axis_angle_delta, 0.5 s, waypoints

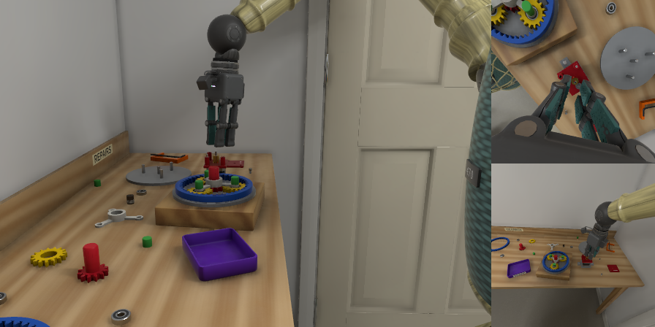R 660 -281 107, 6 7 -100, 78 -62 0, 19. Camera 392 642 295, 21 -94 -25, -98 -22 0

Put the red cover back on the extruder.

position: 0.2 -1.7 1.0; rotation: -0.04 0.04 -1.00 13.6; gripper: 5.8
